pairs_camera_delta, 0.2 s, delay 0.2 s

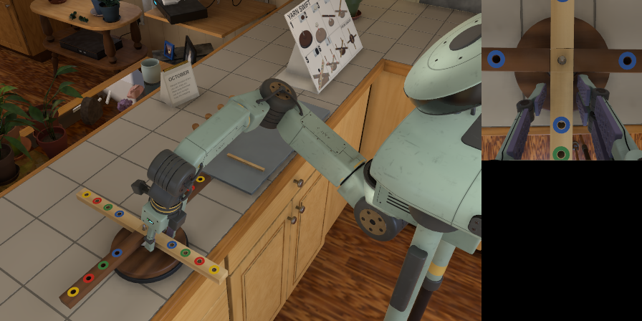R -187 173 1025, -24 61 75, 57 -54 62, 43. Base. Camera 869, -3 -76 -64

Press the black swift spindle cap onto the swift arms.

position x=+1 y=-30 z=-17 rotation rx=+0.0 ry=+0.1 rz=+0.1 | base forward=+0 left=+0 turn_left=+0.0
